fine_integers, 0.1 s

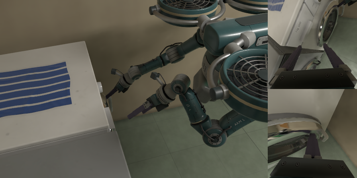R 471 -392 573, 62 -25 -75, -53 -83 -16, 0. L 412 -5 815, 59 -29 -75, -77 -50 -41, 80. Camera 610 690 1595, -19 -72 -67, -96 28 -2
47098,-39230,57291,27509,-8957,10992,0,41227,-451,81508,-24305,15403,-10737,7956

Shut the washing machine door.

47960,-39329,57285,27472,-8965,11104,0,41564,-454,81667,-24278,15394,-10767,7956
